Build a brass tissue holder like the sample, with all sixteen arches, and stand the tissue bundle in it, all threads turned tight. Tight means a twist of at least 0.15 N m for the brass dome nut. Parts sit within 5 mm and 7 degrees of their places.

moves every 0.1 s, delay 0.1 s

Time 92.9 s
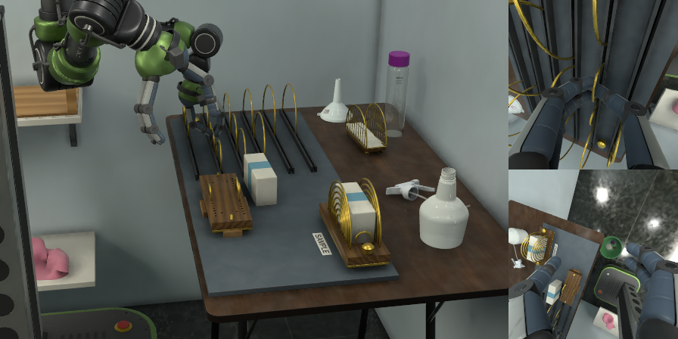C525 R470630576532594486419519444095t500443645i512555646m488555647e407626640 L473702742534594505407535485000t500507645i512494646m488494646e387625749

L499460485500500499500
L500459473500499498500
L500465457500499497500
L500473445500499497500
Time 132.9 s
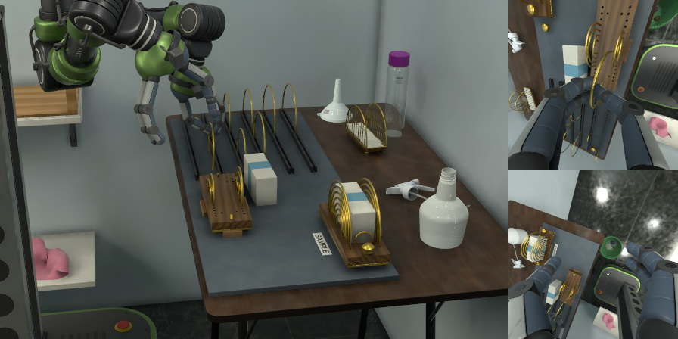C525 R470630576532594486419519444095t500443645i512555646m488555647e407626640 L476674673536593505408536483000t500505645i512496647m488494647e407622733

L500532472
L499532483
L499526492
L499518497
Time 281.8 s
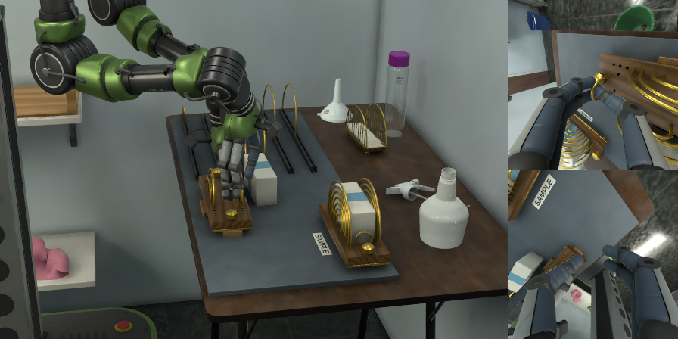C525 R493674615500600500449500414028t500477645i512522646m488522646e408625640 L487696644511576436487564575000t500505645i512495646m488496646e421615720

hold
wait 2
L498499501
hold
hold
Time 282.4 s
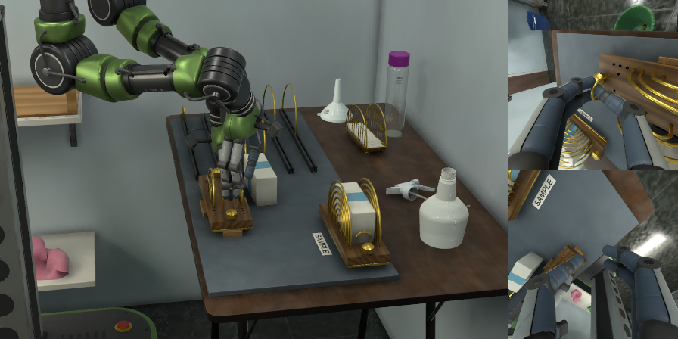C525 R493674615500600500449500414028t500477645i512522646m488522646e408625639 L487696644511577437487564575000t500505645i512495646m488496646e421615720

L499499501
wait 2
L499500502
L499501504
L498502505
L498502505
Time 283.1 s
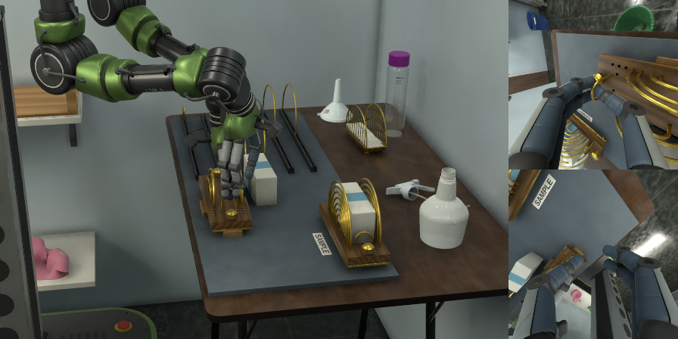C525 R493674615500600500449500414028t500477645i512522646m488522646e408625639 L487697644511577437487564575000t500505645i512495646m488496646e421615720

L498505503
L499508502
L499511501
L499510501
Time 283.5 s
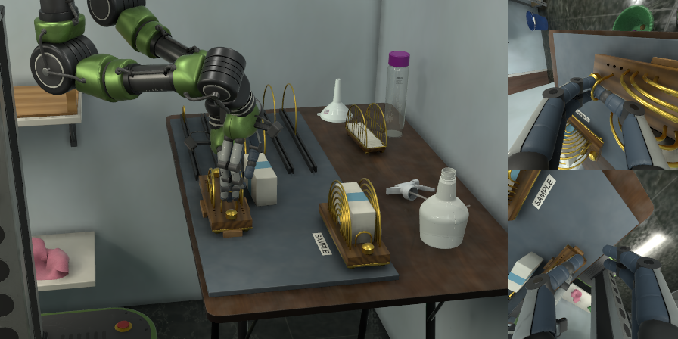C525 R493674615500600500449500414028t500477645i512522646m488522646e408625639 L486699645511577436487564575000t500505645i512495646m488496646e421615721

L499508501
hold
hold
hold
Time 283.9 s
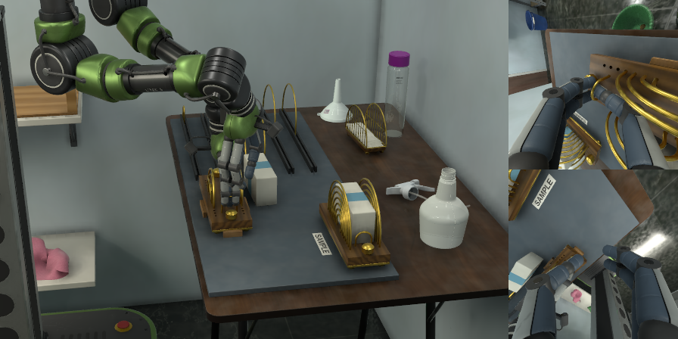C525 R493674615500600500449500414028t500477645i512522646m488522646e408625639 L486701645511577436487564575000t500505645i512495646m488496646e422615720

hold
Lt500499499i500500499m500501499
Lt500505500i500495500m500495500
Lt500511500i500489500m500489500
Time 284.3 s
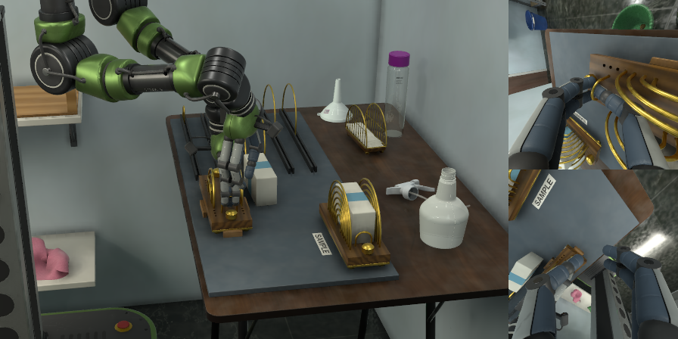C525 R493674615500600500449500414028t500477645i512522646m488522646e408625639 L486701645511577437487564575000t500506645i512495646m488495646e422615720

Lt500513501i500488501m500487501
hold
hold
Li500498500m500498500
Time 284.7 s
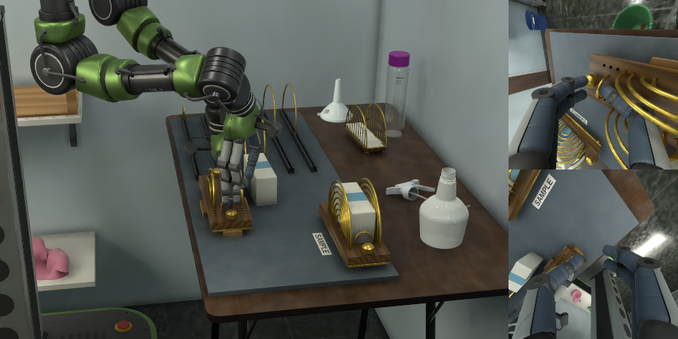C525 R493674615500600500449500414028t500477645i512522646m488522646e408625639 L486701645511577437487564575018t500518646i512483647m488483647e422615720

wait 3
L498491507t500499500i500501500m500501500
L497482513
L496468518500498500500
L495458521501496500500
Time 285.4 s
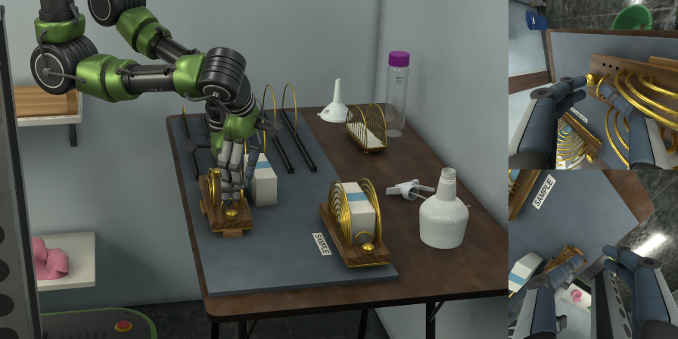C525 R493674615500600500449500414028t500477645i512522646m488522646e408625639 L486699647511577437487564575019t500519646i512483647m488483647e420616722

L491462535502490500500
L487473551503485500500
L484487564503480501500
L483495570503478501500
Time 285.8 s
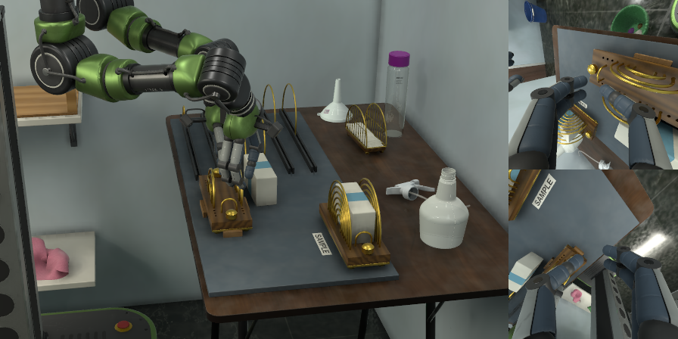C525 R493674615500600500449500414028t500477645i512522646m488522646e408625639 L484688656516578439480563575018t500518646i512483647m488483647e411621731

L482499573503477502500
L482501573504477502500
L482501572504477502500
L482501571504477502500
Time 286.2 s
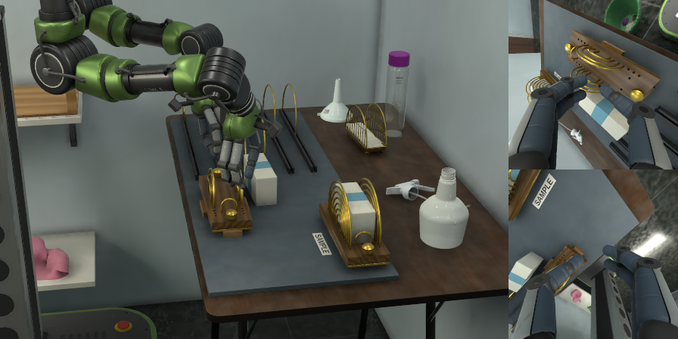C525 R493674615500600500449500414028t500477645i512522646m488522646e408625639 L478687679529580448461560570018t500518646i512483647m488483647e397625744

L483501571503478502500
L483501571503478502500
L483501571503478503500
L482501571503477503500
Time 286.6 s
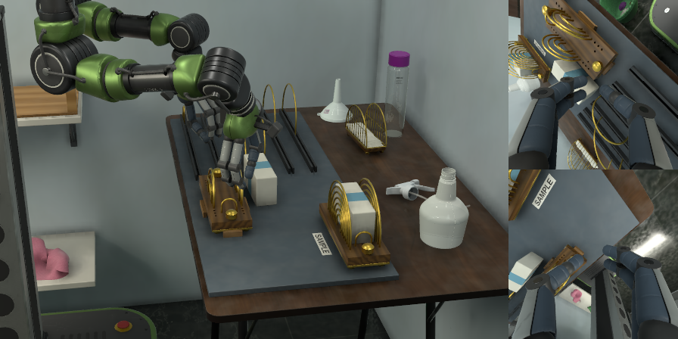C525 R493674615500600500449500414028t500477645i512522646m488522646e408625639 L473687703539583459443556560018t500518646i512483647m488483647e383625751

L483501571503477503500
L483501571503477503500
L484501571503477503500
L483502571503477504500
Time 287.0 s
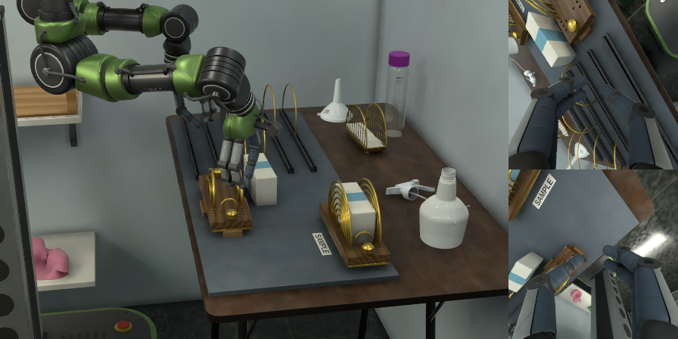C525 R493674616500600500449500414028t500477645i512522646m488522646e408625639 L467688726544585472427552544018t500518646i512483647m488483647e371624753

L483502571502477504500
L483501571502477504500
L484501571502477504500
L484501571502477504500
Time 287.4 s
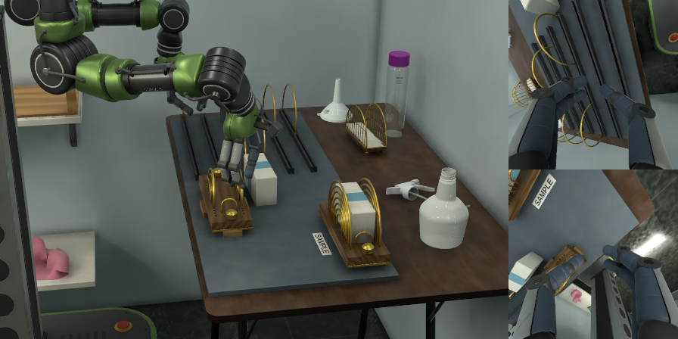C525 R493674615500600500449500414028t500477645i512522646m488522646e408625639 L461688749546588485416548525018t500518646i512483647m488483647e365622747

L484502572502477504500
L484503572501478504500
L485506571501478504500
L486513567501479504500
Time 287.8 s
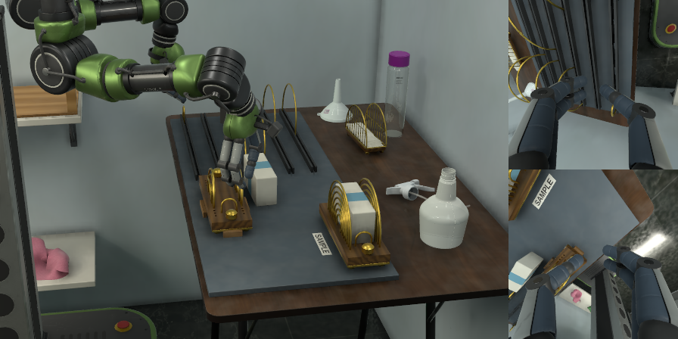C525 R493674615500600500449500414028t500477645i512522646m488522646e408625639 L455689772544590497410544503018t500518646i512483647m488483647e368622739

L489528550501484503500
L493541531501490502500
L497544514
L498538506
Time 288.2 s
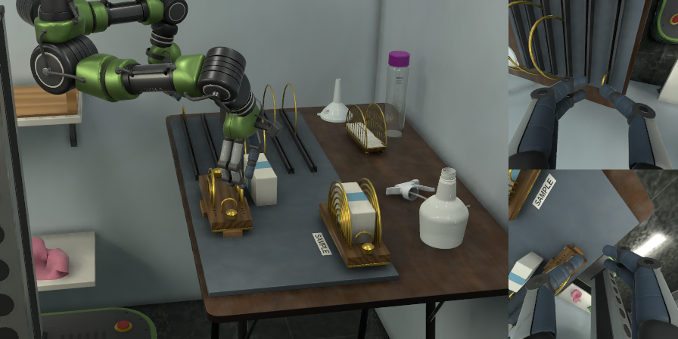C525 R493674616500600500449500414028t500477645i512522646m488522646e408625639 L451696790541591506410541486018t500518646i512483647m488483647e376624739

L499524502
L499512500
hold
hold
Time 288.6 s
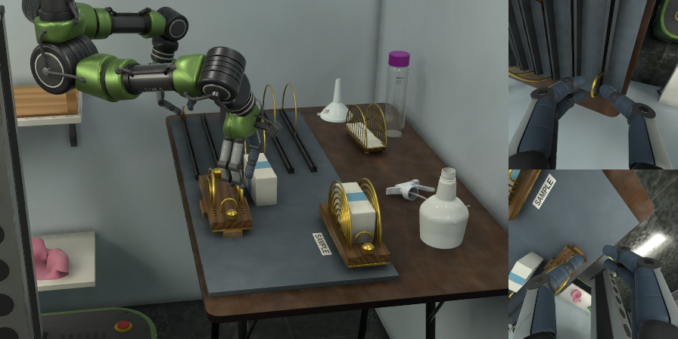C525 R493674616500600500449500414028t500477645i512522646m488522646e408625639 L451706792540591507410541485018t500518646i512483647m488483647e378624740

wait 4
L499500500
hold
hold
Lt500494500i500505500m500505500
hold
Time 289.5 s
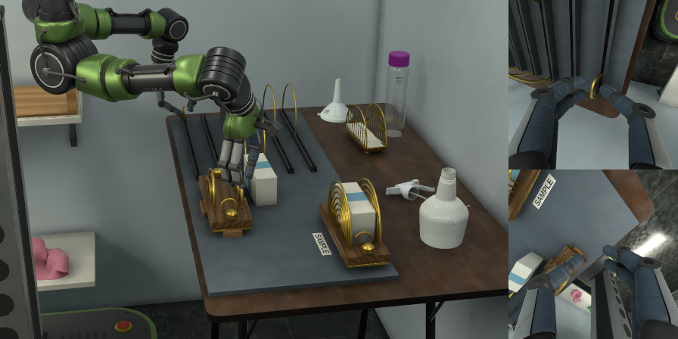C525 R493674616500600500449500414028t500477645i512522646m488522646e408625639 L451707792540591507410541485018t500518646i512483647m488483647e378624741

Lt500494500i500505500m500505500
Lt500494500i500505500m500506500
Lt500494500i500505500m500505500
Lt500494500i500505500m500506500
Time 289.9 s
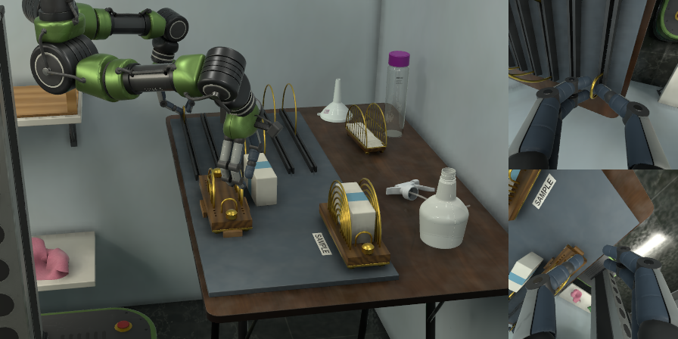C525 R493674616500600500449500414028t500477645i512522646m488522646e408625639 L451707792540591507410541485004t500510646i512489647m488490647e378624741

L499497500i500505500m500506500
L499492499t500497499i500502499m500503499
L500482498t500496498i500503499m500503499
L500471497500499500500t500495498i500503499
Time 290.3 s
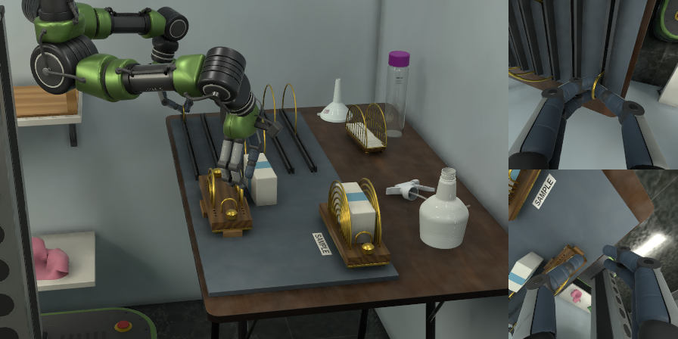C525 R493674616500600500449500414028t500477645i512522646m488522646e408625639 L451705791540591507410541485000t500506646i512494646m488494647e378624740

L501463491500496499500m500503499
L503461481500492498500t500497499
L506466469500487497500t500498499i500502499m500502499
L509475457501483497500t500499499
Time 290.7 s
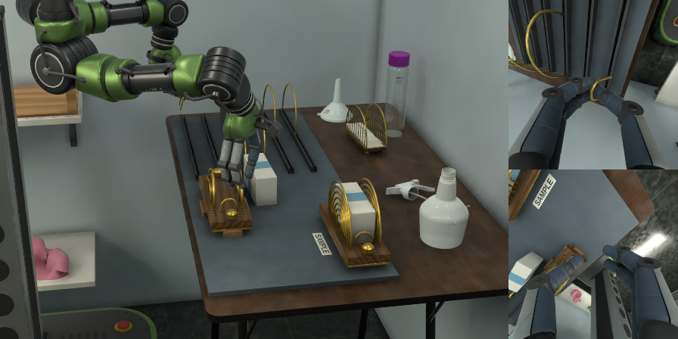C525 R493674616500600499449499414028t500477645i512522646m488522646e408625639 L452694788541591509411542480000t500504645i512495646m488495647e375624739

L511484449501479496500
L511490445501478496500t500498499
L512494444501477496500t500497499m500502499
L512496443501477496500
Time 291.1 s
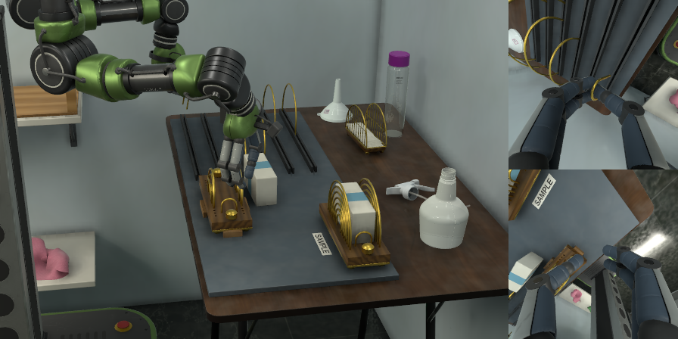C525 R493674615500600500449500414028t500477645i512522646m488522646e408625639 L456689772541589521420546462000t500505645i512495646m488495646e367622740

L512497443501477496500
L512497443501477496500
L512497443501476496500
L513496442502476496500
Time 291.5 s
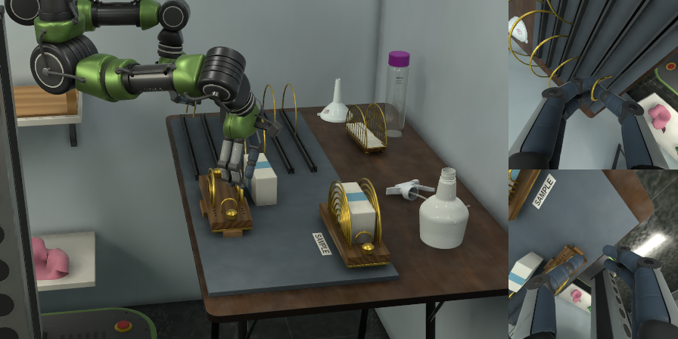C525 R493674616500600499449499414028t500477645i512522646m488522646e408625639 L461687754537587533434550444000t500504645i512495646m488495646e365622749

L513497442502476497500
L513496442502477497500
L512497442502477497500
L513496443502477497500
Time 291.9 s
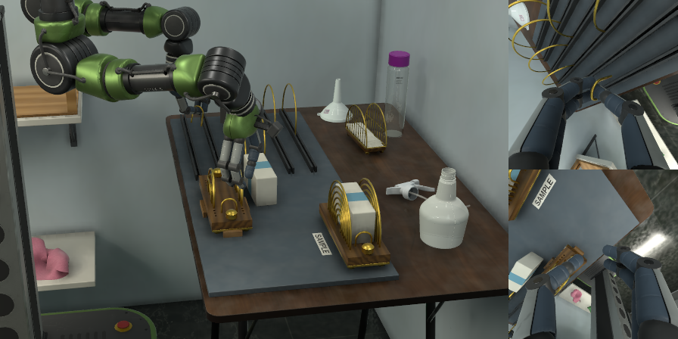C525 R493674616500600499449499414028t500477645i512522646m488522646e408625639 L466686736530584545453554430000t500504645i512495646m488495646e375624753

L513496443503476498500
L513496443503476498500
L512496443503476499500
L512496443503477499500
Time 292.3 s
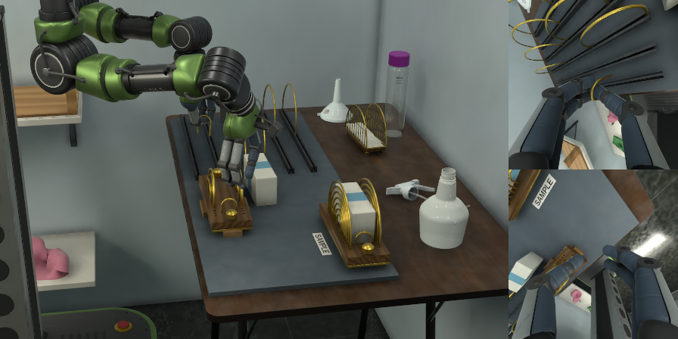C525 R493674615500600499449499414028t500477645i512522646m488522646e408625639 L470685718518581555474558423000t500504645i512495646m488495646e390625748

L512495444503477499500
L513495444503477499500
L513499445503477499500
L512506448503478499500
